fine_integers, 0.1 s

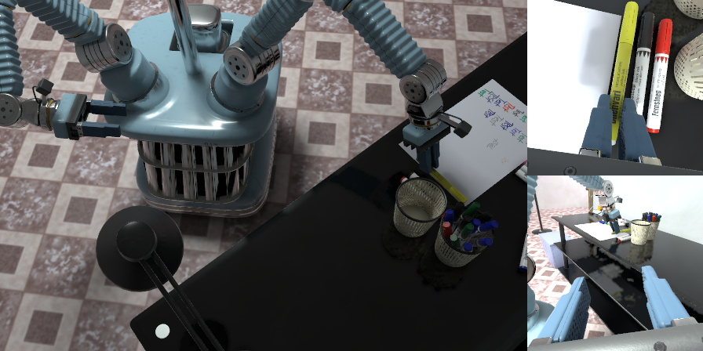R 395 -28 781, -8 99 -14, 96 12 24, 57. L 346 653 624, 30 24 -92, 69 -72 3, 13. Camera 1011 410 1688, -49 -11 -87, -13 99 -5
39469,-2825,78088,-10949,-15311,-12497,5706,34561,65259,62438,-27571,-11118,-5705,1295

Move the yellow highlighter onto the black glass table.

40742,-71,77418,-11227,-15983,-12438,3846,34112,64227,67648,-27945,-10426,-5748,27
